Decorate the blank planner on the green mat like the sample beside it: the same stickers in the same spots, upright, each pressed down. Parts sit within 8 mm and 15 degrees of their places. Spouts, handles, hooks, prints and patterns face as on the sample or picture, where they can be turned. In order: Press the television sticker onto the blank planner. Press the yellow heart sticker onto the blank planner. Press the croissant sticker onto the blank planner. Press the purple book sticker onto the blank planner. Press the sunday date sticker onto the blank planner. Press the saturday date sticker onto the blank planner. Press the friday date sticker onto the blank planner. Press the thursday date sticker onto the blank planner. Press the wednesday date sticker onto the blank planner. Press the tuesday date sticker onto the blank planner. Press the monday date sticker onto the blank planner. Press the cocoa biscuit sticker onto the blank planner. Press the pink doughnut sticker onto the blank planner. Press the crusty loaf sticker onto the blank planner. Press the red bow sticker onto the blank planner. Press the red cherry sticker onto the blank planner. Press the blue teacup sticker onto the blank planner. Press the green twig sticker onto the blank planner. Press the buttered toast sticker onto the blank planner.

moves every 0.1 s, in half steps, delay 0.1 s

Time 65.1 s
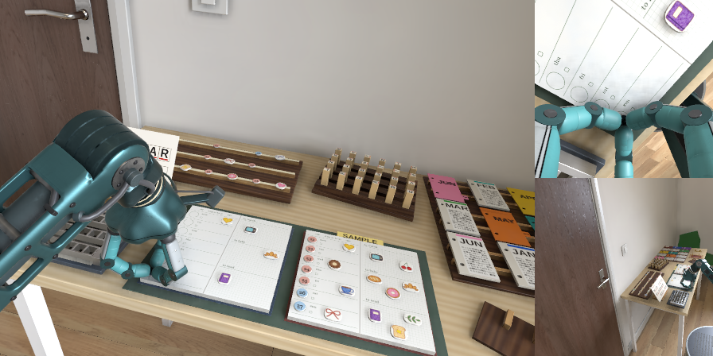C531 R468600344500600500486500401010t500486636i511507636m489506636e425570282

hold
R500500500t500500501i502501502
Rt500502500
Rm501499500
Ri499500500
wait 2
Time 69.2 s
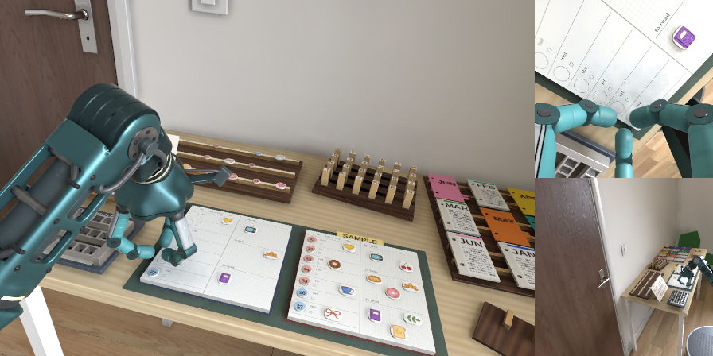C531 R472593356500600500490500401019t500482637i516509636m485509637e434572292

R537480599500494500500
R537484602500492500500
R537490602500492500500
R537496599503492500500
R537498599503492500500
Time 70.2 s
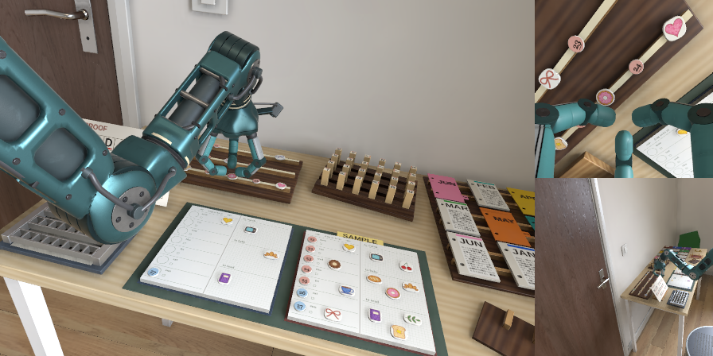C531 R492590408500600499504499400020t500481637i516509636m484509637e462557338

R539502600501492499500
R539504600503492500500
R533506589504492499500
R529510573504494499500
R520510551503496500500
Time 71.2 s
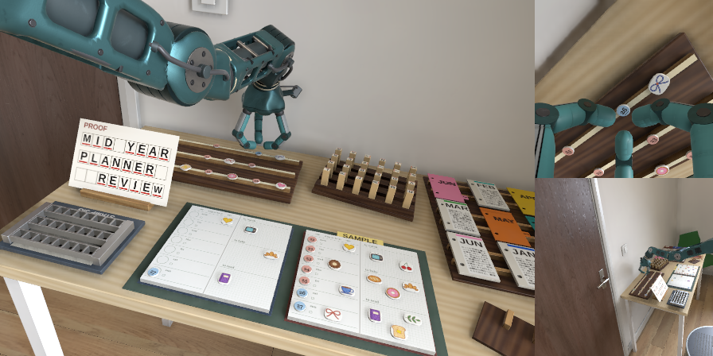C531 R503592437500600500512500401020t500481637i516509636m484509637e474529362

R500518500501500501500
R500532500501500504500
R500526500501500504500
R501512501
hold
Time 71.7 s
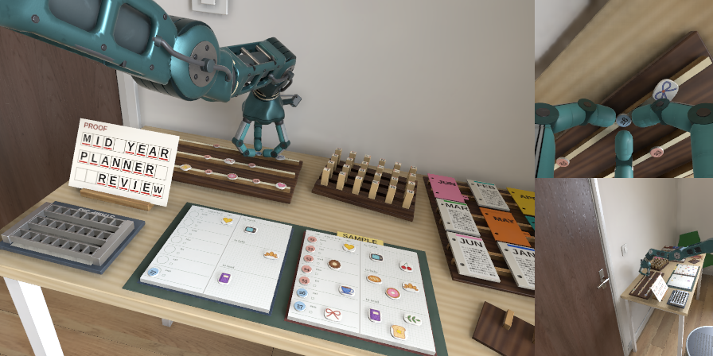C531 R503597437498600501512501401020t500481637i516509636m484509637e475527363

hold
Rt500503500i498499501m503498500
Rt500506500i496498501m505497500
hold
Rt500504500i496498501m504498500
Rt500501499i498499499m503498498
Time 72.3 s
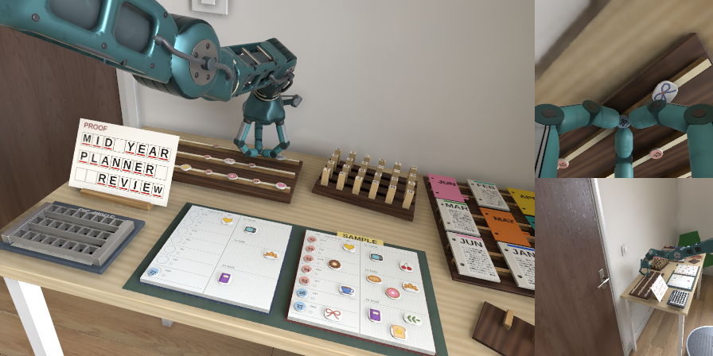C531 R503597437498600501512501401011t500487637i512507636m488507637e475527363

Rt500503497i496498497m505497496
Ri496498496m506496495
hold
hold
R499494501500500497500t500502498i498499498m504498497
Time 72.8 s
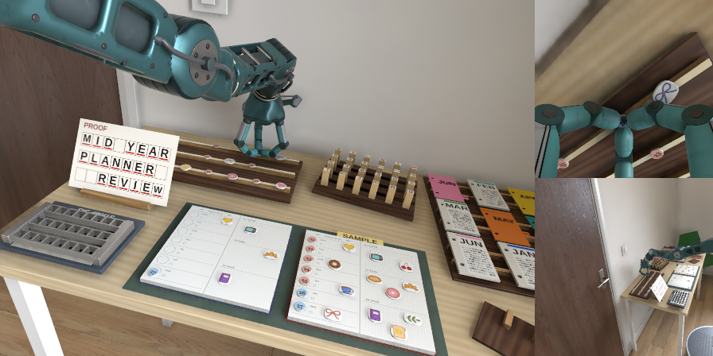C531 R503597437498600501512501401010t500487636i511507636m488507636e475527363

R497486497499500496500
R493476482499500496500
R486472463499502499500t500502499
R477478441500504500500
R473484425500504500500t500503499i496498498m504497497
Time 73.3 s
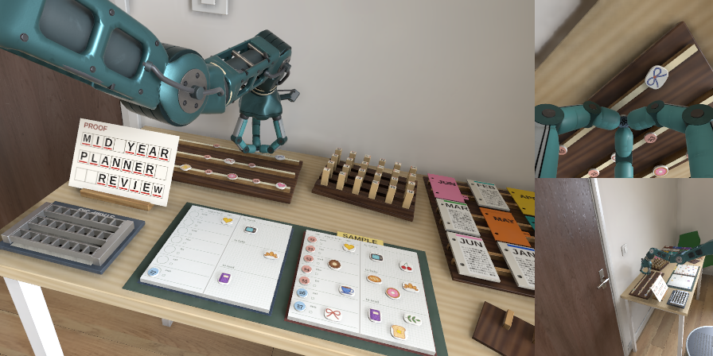C531 R501592432500600500511500401010t500486636i512507635m488507636e470541354

R468490412500504500500t500503498m505497496
R467496408499506501500i496497497m505496496
R464500405497506500500
R464500405497506500500
R464502405
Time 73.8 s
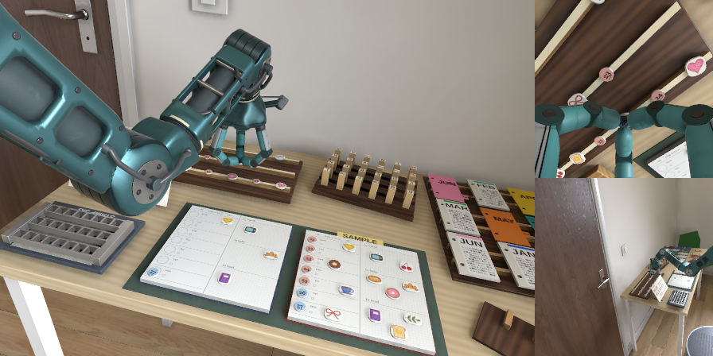C531 R491590407501600501506501400010t500487636i511507636m488507636e460560335

R466502407499504501500
R466502407499506501500
R466502407499506501500
R466508407499504501500
R463516407499504501500
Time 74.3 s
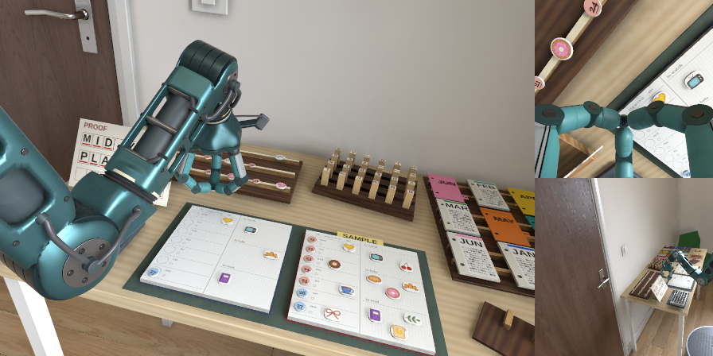C531 R482591381500600501501501400010t500487636i511507636m488507636e450569314

R463518407497506500500
R466516407497506500500
R468514415500504500500
R473512428500504500500
R480508446i498498498m503497497
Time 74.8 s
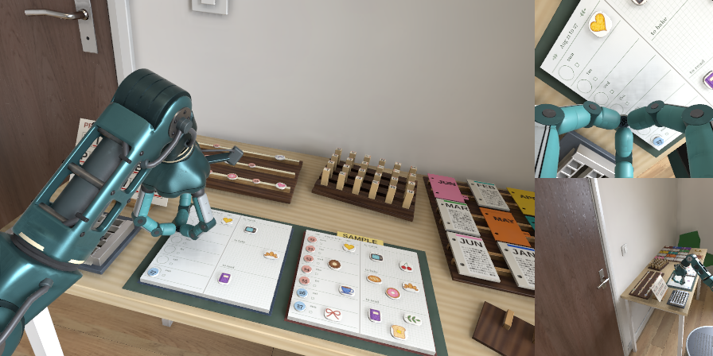C531 R472595357500600501497501400010t500487636i511507636m488507636e435572293

R489506469t500502499m503497498
R494504486m503497498
Ri498498499m503497498
Ri498498499m503497498
R500500500499502501500t500502498i498498498m503497497
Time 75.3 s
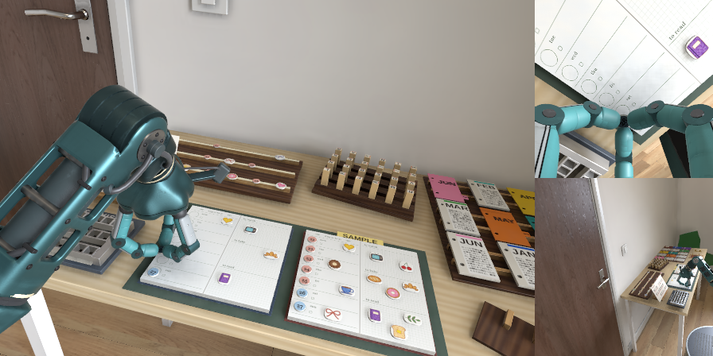C531 R470596351500600501496501400010t500487636i512507636m488507636e432571289

Ri498498498m503497497
R500500500500500500500i498498498m503497497
Ri498498499m503497498
Ri498498499m503497498
R500508500500494500500i498498499m503497498
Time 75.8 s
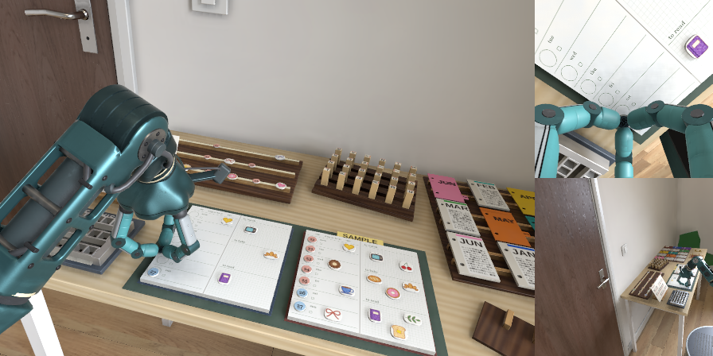C531 R470596351500600500495500400010t500486636i512507636m488507636e432571289

R500520500500486500500i498498498m503497498
R501522499500486500500i498498498m503497498
R501518499500492500500i498498498m502497498
R500512500i498498499m502497498
Rt500502499i498498499m502497498
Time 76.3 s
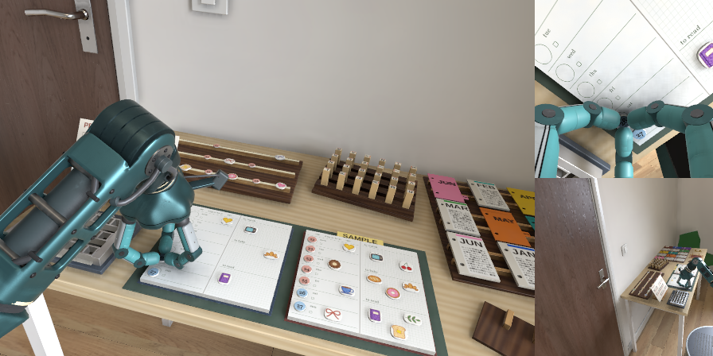C531 R470600350500600500504500400010t500486636i512507636m488507636e431571288

R500502500t500501499i499499499m501499499
Rt500499500i500500499m499500500
Ri501501500
Rt500498500i502501500m498501500
Rt500498500m497502500
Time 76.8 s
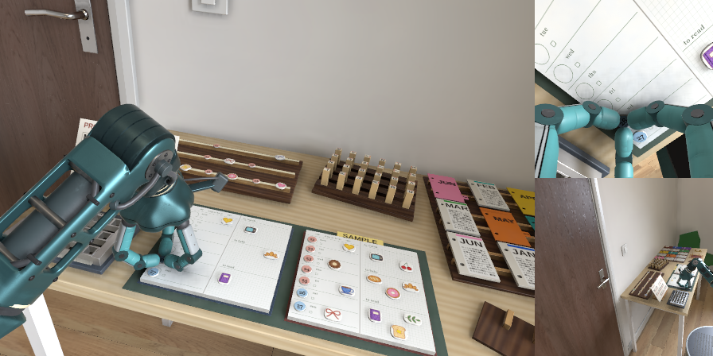C531 R470601351500600500504500400012t500485636i513507636m488507636e431571288

Rt500498500i502501500m497502501
hold
hold
Rm498501501
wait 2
R500494500t500503501i498499501m502499501
R500488500t500504501i497498501m503498501
R501488501t500504501i496498501m504498500
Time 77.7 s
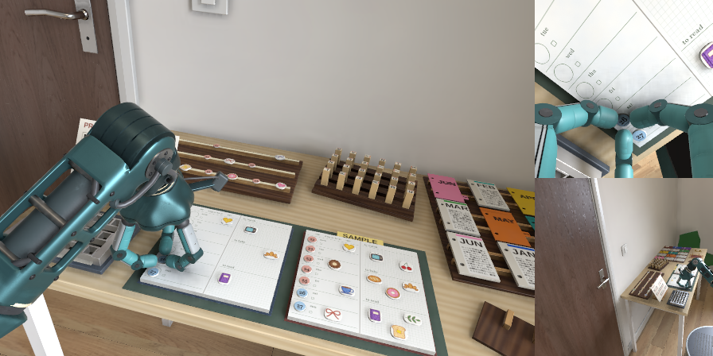C531 R470600350500600500504500400013t500486636i513507636m487508637e431571289

Rt500504500i496498500m505497500
Rt500503498i496497497m505497497
Rt500501500i498499500m502499500
R499504501t500503498i496497497m504498497
R499508501t500506496i492495494m508495494
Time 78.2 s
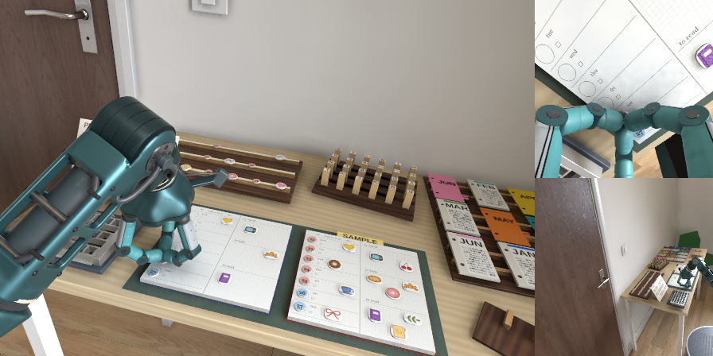C531 R470599351500600500504500400002t500490636i508505635m492505635e431571289

R500510500t500500501i501500501m499500501
R501508499
hold
hold
R500500500t500499501
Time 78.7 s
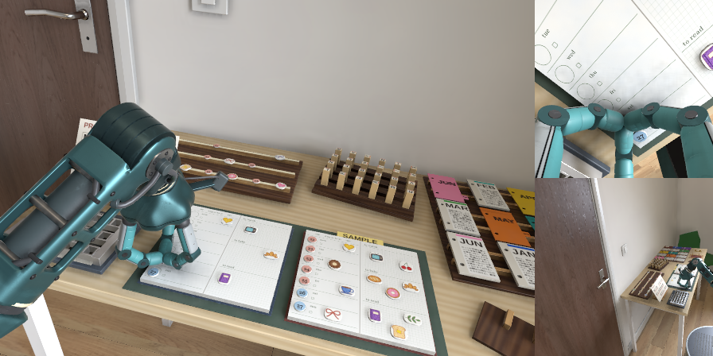C531 R470600351500600500504500400002t500491636i508505636m492505636e431571289

R500496500
R500490500t500499501m499501501
R500484503t500497500i503502500m497502500
R507476521500498500500t500491500i508504500m492504500
R516472544t500492500
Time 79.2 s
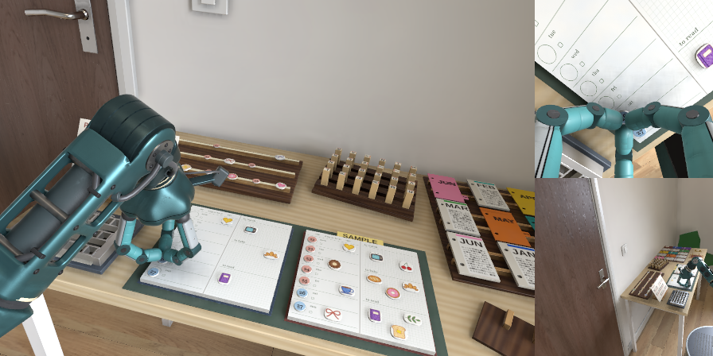C531 R470597352500600500505500400010t500487636i511506636m489506636e433572291

R526474568500498500500
R530478586500498500500
R534480596500498500500
R536484597500498500500
R536490597
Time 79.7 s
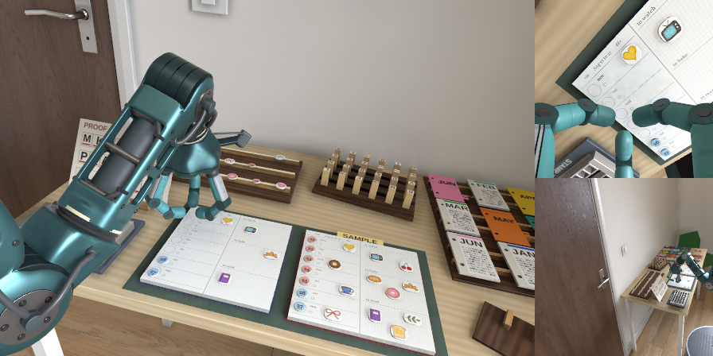C531 R480591378500600499507499400021t500481637i516509636m484509636e449570313

R536496597501498499500
R534498599501496499500
R529500599
R517500602503498500500
R508500603503498500500
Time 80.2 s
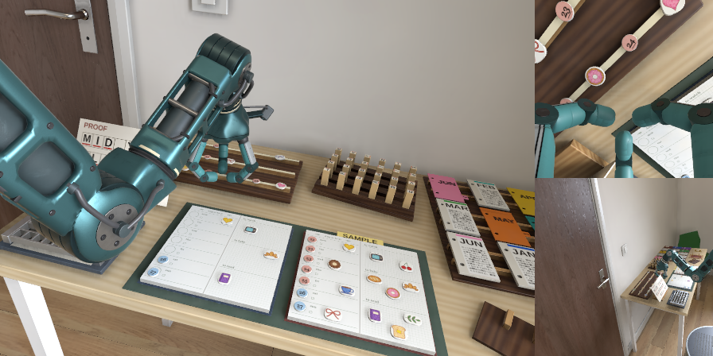C531 R487590403500600499509499400021t500481637i516509636m484509636e459561334

R493500603501496499500
R484500602
R474500601503498500500
R469502599503498500500
R471508586
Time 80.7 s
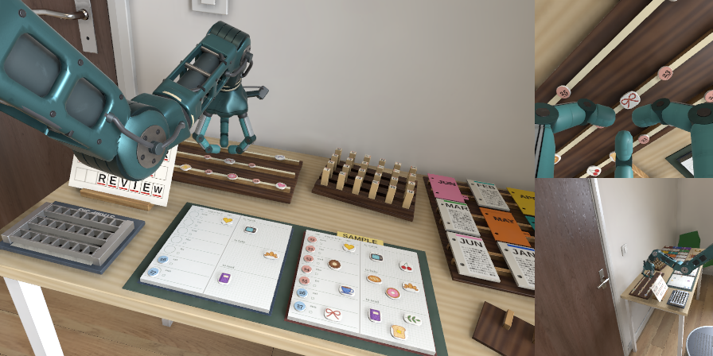C531 R482590431500600499511499401021t500481637i516509636m484509636e461546354

R473510569503498500500
R482508547
R489504528
R494502511
hold
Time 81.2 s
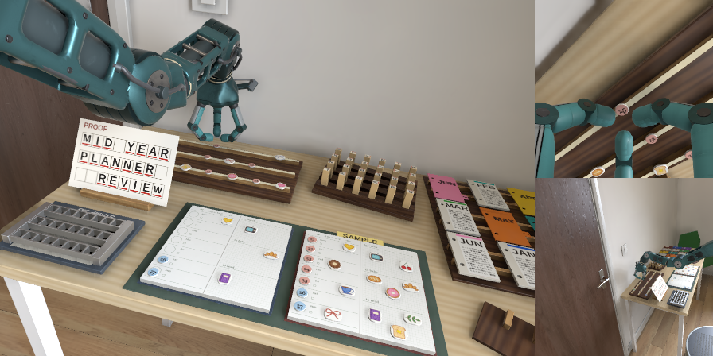C531 R478592442500600500512500401021t500481637i516509636m484509636e460537362

R500500500
hold
R500504500
R501518501501500501500
R501530501501500504500
R500526500
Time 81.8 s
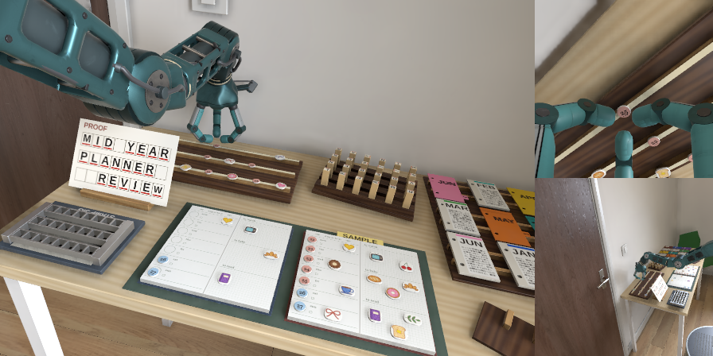C531 R478595443499600501512501401021t500481637i516509636m484509636e460537362

R500512500
R500504500
hold
Ri500500501
Rt500504500i498499501m502499500
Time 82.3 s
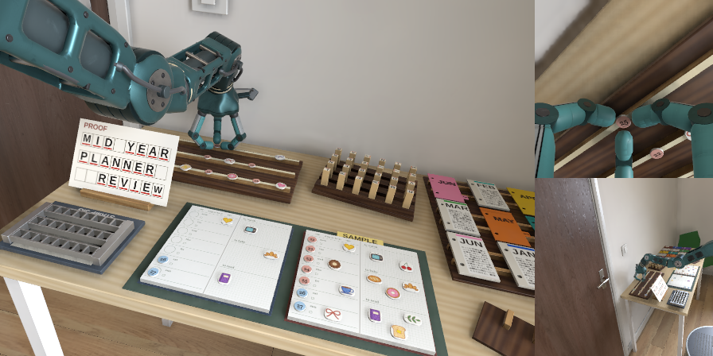C531 R478597443498600501512501401021t500481637i516509636m484509636e460537362

Rt500506500i496498501m504498500
Rm504498500
Rt500504500i496498500m504498500
Rt500501499i499499499m502499499
Rt500502497i497498497m503498497
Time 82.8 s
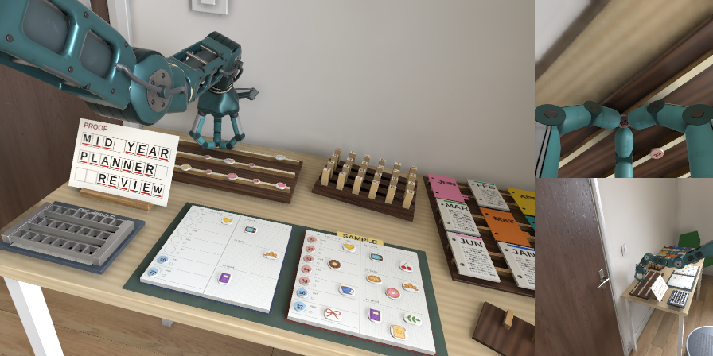C531 R478597443498600501512501401011t500487637i512507636m488507637e460537362

Rt500502498
Rt500504498i496498498m505497497
Rt500503499m504497498
hold
Rm505497497
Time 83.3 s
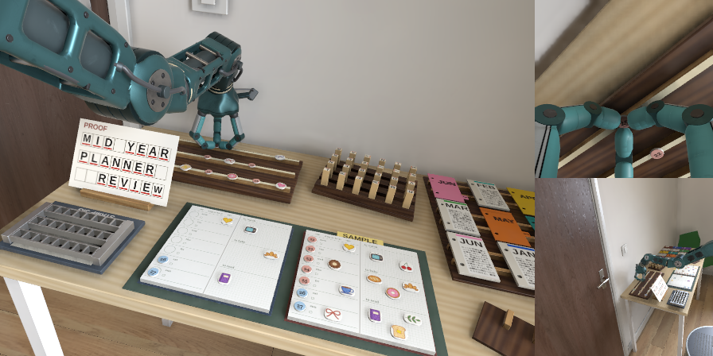C531 R478597443498600501512501401010t500487636i512507636m488507636e460537362

Rm504497497
R500494500500500497500
R500486497499500496500
R506476483499498496500
R514472460499496499500
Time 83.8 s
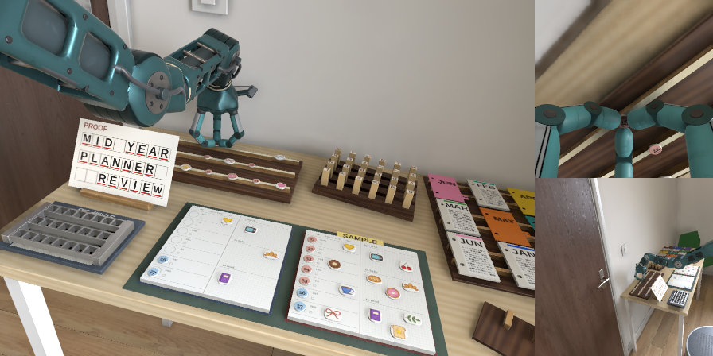C531 R478594441500600500513500401010t500487636i512507636m488507636e460539361

R522476435500494500500
R525484418500492500500t500504498m505497496
R526492408499492501500i495497497m506496496
R524498408499492501500t500504497
R518502405499492501500
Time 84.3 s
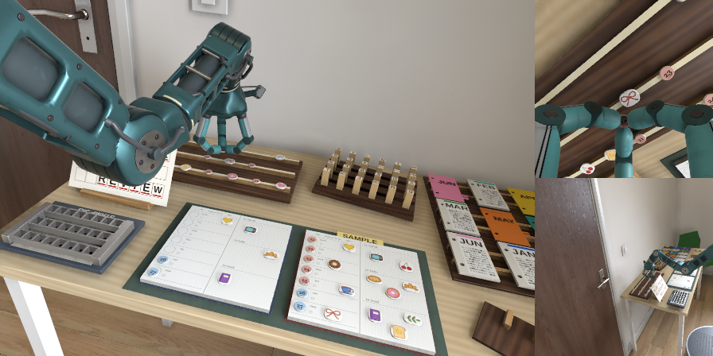C531 R485590417500600501520501402010t500487637i512507636m488507636e461553345

R511502404497492500500
R502500404497490500500
R494500404499490501500
R485502404499492501500
R478506405497492500500
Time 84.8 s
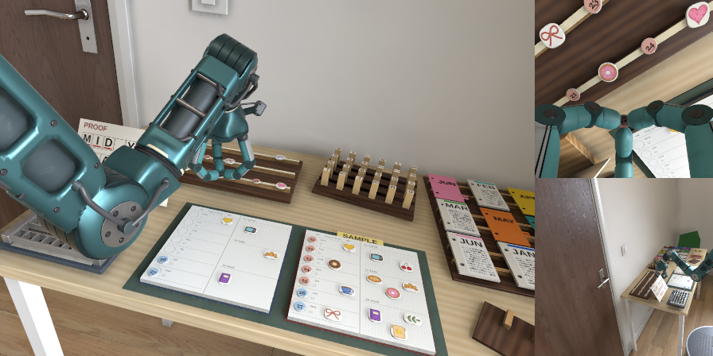C531 R484590393500600501527501404010t500487636i512507636m488507636e457564327

R474512407499492499500
R470516408499492501500
R466516410499490501500
R464516414499492501500
R466514424497494500500
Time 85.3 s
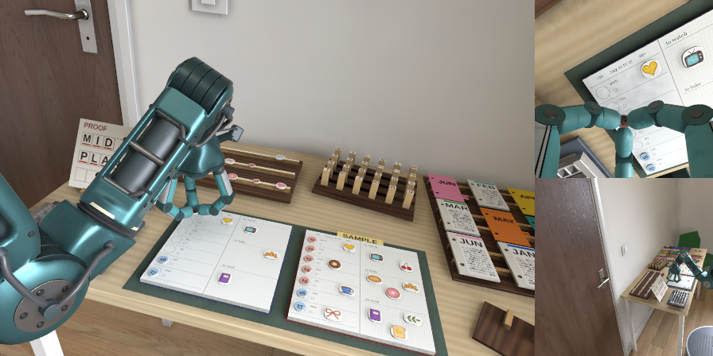C531 R476594368500600501535501406010t500487636i511507636m488507636e446571307

R470512437497494500500t500503498i496498497m505497496
R479508456
R487504476500496500500i497498498m504497497
R496502490500498500500
R500502497499500501500
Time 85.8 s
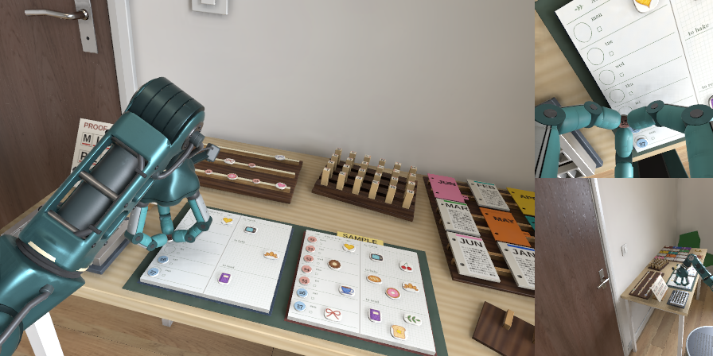C531 R471596357500600501538500408010t500487636i512507636m488507636e439572298

hold
hold
R499502499500484500500
R500504497500468500500
R500506497500462500500
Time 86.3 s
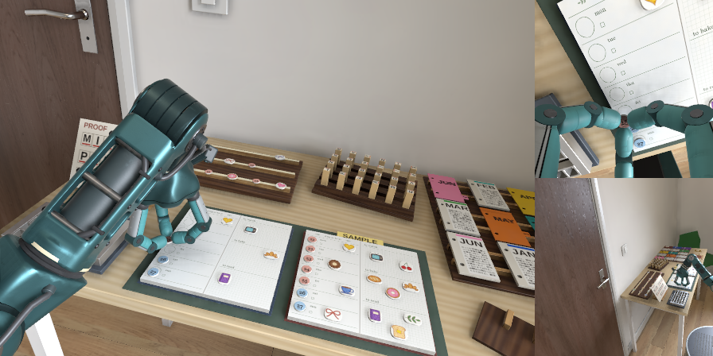C531 R471596357500600500549500413010t500487636i512507636m488507636e440572299

R499508496500462500500
R499514496500468500500
R500518497500476500500
R500516497500486500500
R500510500t500502499m503498497
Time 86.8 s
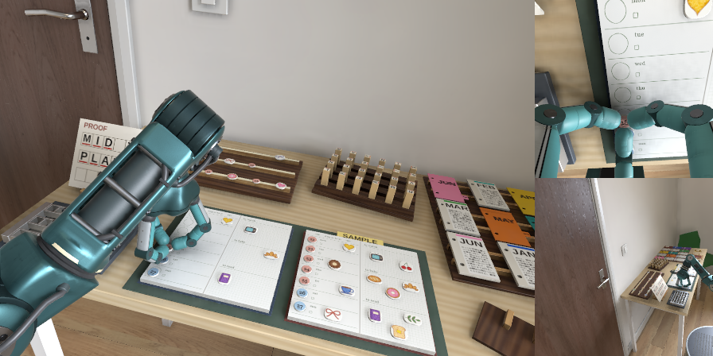C531 R470600356500600501570500429010t500487636i512507636m488507636e442572300

R500506500t500501499i499499499m501499499
Rt500499500i501500500m499500501
Rt500498500m498501501
Rt500497500i502501500m497502501
Ri502501500
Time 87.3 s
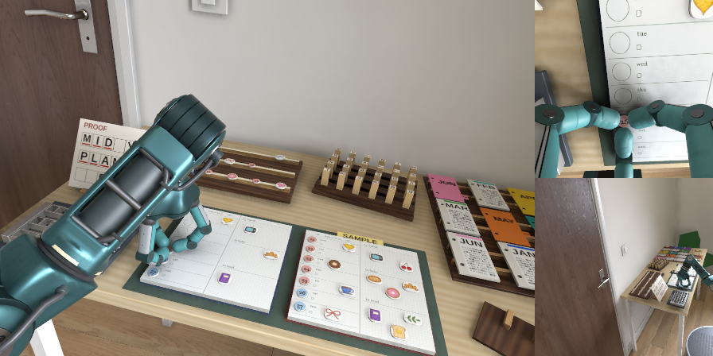C531 R470601356500600500570500429012t500485636i512507636m488507635e441572300

Rm497502502
Rt500499500
Rm496502503
hold
Rm495503504
R500500500
R500494500m495503504
R497488500m495503504
R499490501
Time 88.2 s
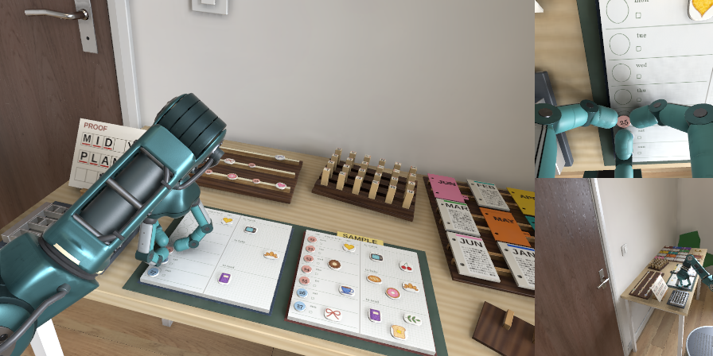C531 R470600356500600500570500429017t500484636i514508636m484509637e442572301

R500496500m502499499
Rm503498498
Rt500503500i498499500m505497498
Rt500505500i496498500m506497499
hold
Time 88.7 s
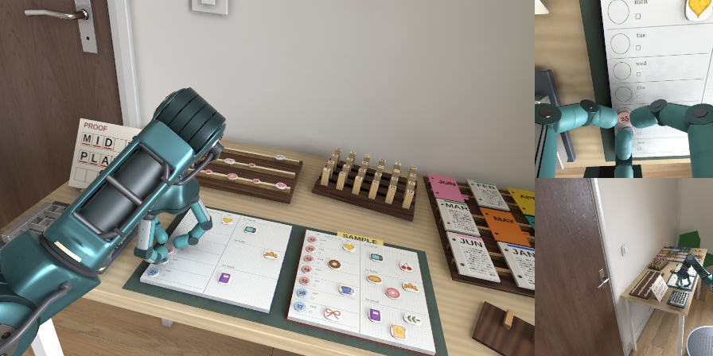C531 R470599356500600500570500429014t500485636i513508636m486508637e442572301

Rt500504500i496498500m505497499
Rt500501499i497499498m503498498
Rt500501500i499499500m502499500
Rt500501500i498499499m502499499
hold
Ri499500500m501500500
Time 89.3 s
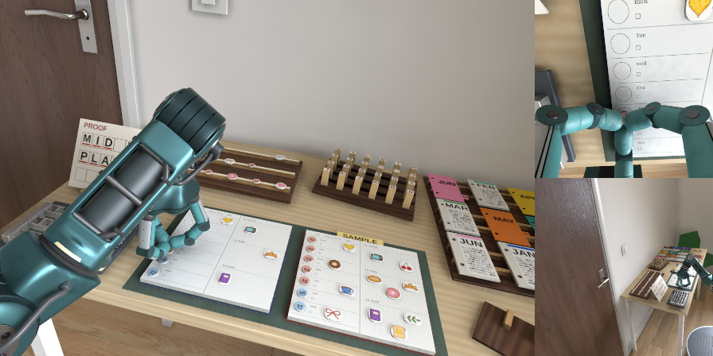C531 R470599356500600500570500429003t500490637i508505636m491505636e442572301

Rt500500501i501500501m499500501
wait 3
R500502500
R500506500
R501508499
R501506499
R500504500
R500506500
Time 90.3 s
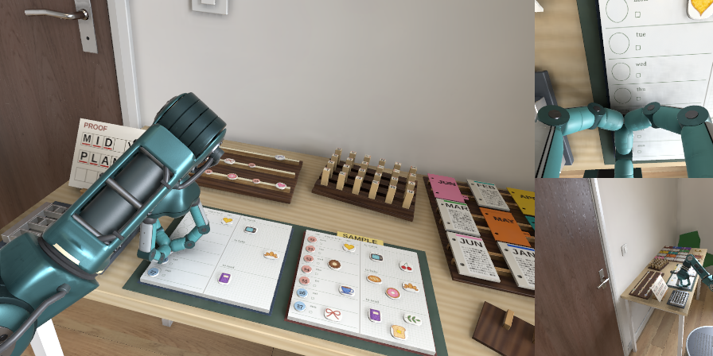C531 R470600356500600501570500429003t500490636i509505636m491505636e442572300

hold
R500504500
hold
Rt500499501
Rm500500501
R500500500i500500501
R500498500
R500492500500504500500t500499501
R500486500500508500500t500497500i503501500m497502500
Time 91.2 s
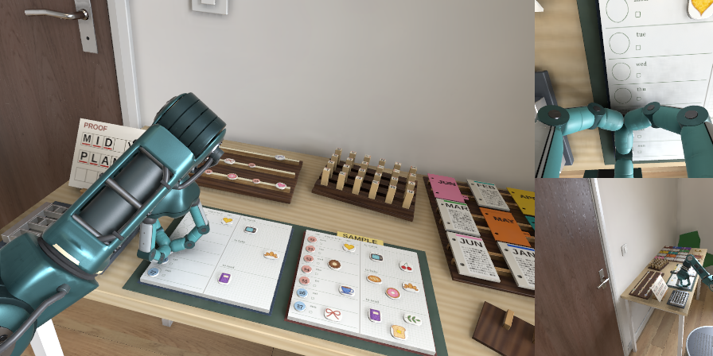C531 R470600356500600500569500428003t500490637i509505637m491505637e442572300

R500486500500520500500t500492500i507504500m493504500
R500488500500530500500m493504500
R500490500500536500500i505503500m495503500
R500492500500538500500
R500494500500536500500
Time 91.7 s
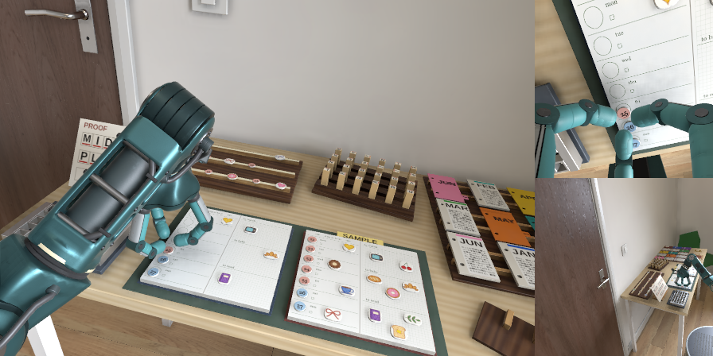C531 R470596356500600500547500412019t500482637i515509637m484509637e440572298

R500496500500536500500
R500498500500538500500
R500500500500536500500
R500500500500530500500
R500500500501522499500
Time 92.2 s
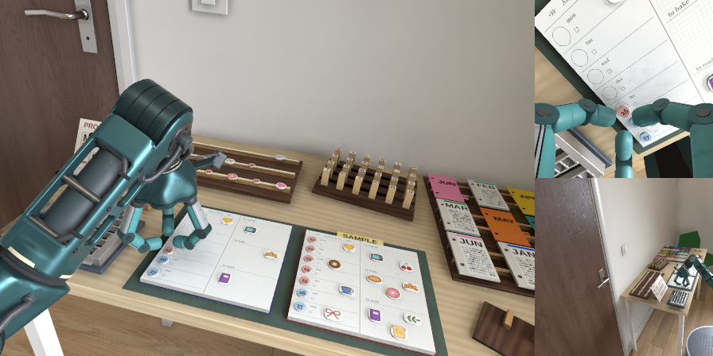C531 R470596356500600500515500401020t500482637i516509637m484509637e437572295

R500500500501512499500
hold
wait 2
R500502500
Re497492497
Re494480492
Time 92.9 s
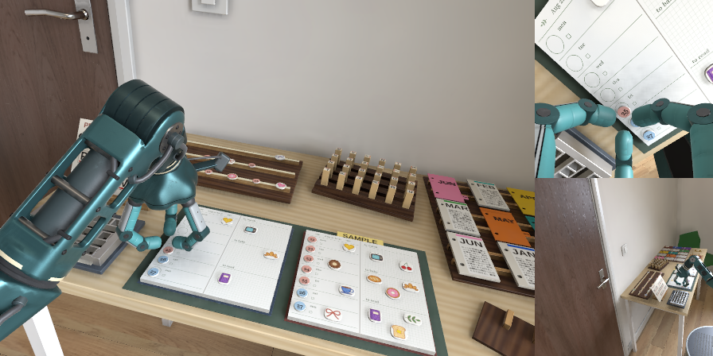C531 R471596356500600501510501401020t500482637i516509637m484509637e436571294

Re491472489
Re489466486
Re489462486
Re489460486
Re490460487
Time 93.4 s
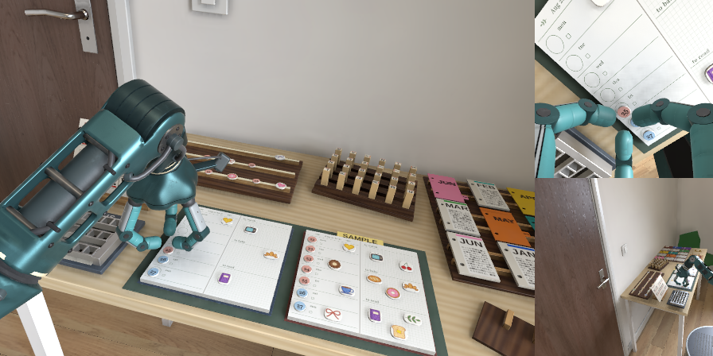C531 R471596356500600501510500401020t500482637i516509637m484509637e433562291

Re491460489
Re493460490
Re494462492
Re496468493
R499498499e496476496
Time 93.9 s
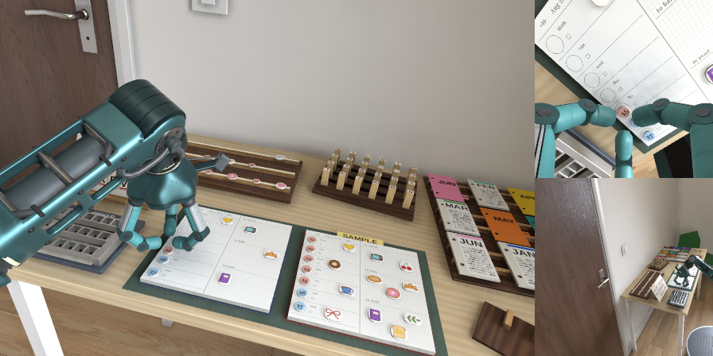C531 R471596356500600500510500401020t500482637i516509637m484509637e431552288

Re497484497
hold
hold
hold
hold
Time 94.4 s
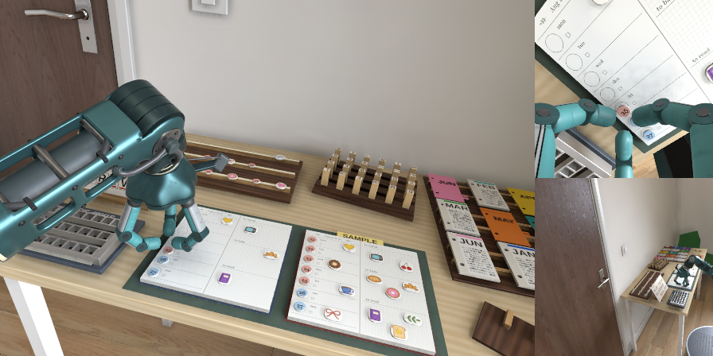C531 R470596356500600501510501401020t500482637i516509637m484509637e431550288

R500516500499498501500
R501530501497496500500
R501524501
R500512500
hold
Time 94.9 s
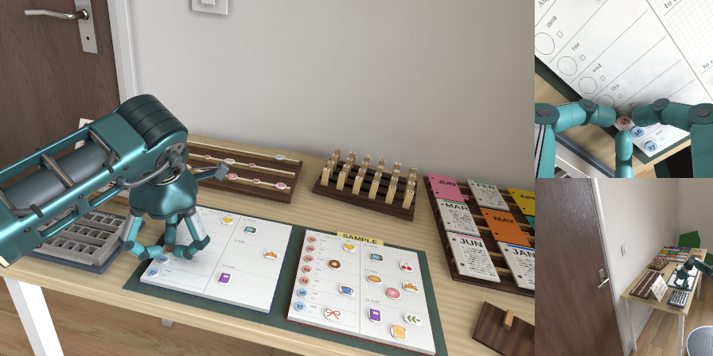C531 R471601356500600499512499401020t500482636i516509637m484509636e431550288

hold
Rt500503500i498499500m502499500
Rt500505500i496497500m504498500
Rt500505500
Rt500504500i496498500m504498500
Rt500500499i498499499m502499499
